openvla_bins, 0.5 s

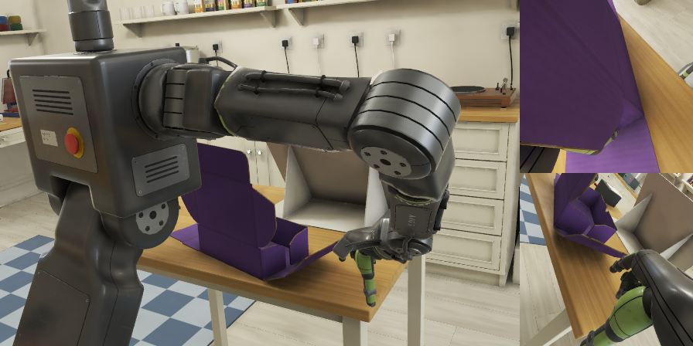R 180 196 932, 0 83 55, -30 -53 79, 72, tips 15 -12 123, 15 106 123, 6 44 74, -10 41 66, -21 39 59. L -125 152 1263, 0 97 25, -85 -14 51, 0, tips 16 -40 123, 26 -53 126, 6 -53 125, -10 -43 56, -22 -42 50. Base. Camera 1335, -8 -95 -29

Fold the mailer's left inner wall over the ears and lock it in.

128 128 128 128 128 128 241 128 128 128 132 128 129 126 166 168 125 157 170 125 143 161 128 128 128 128 128 128 1 128 128 128 128 128 128 128 130 126 128 128 128 128 128 128 128 128 128
